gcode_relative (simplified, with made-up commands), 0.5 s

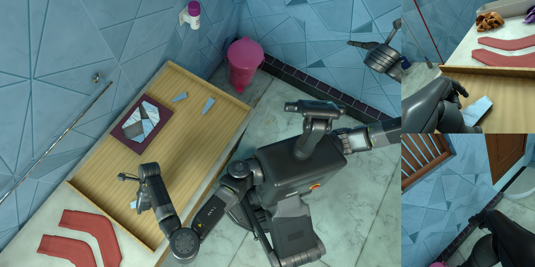R 382 -376 368, 80 -5 -59, -28 -92 -29, 96, tips 15 -12 123, 21 106 124, 4 106 125, -13 107 122, -28 104 102. L 118 663 48, 10 33 -94, 96 -27 1, 42, tips 15 -8 124, 14 -85 126, 7 -44 74, -10 -40 66, -21 -39 59. Base. Camera -20 391 1103, 33 -8 -94, -30 -95 -3

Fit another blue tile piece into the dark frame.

T2 G91 G1 X0.2 Y2.1 Z-11.0 A-0.2 B0.4 C0.5 S36.2
T2 M100 (thumb) -0.1 -2.3 0.0
T2 M100 (index) 0.8 2.4 0.0
T2 M100 (middle) -1.0 -0.2 0.4
T2 M100 (ring) 0.1 -0.1 0.9
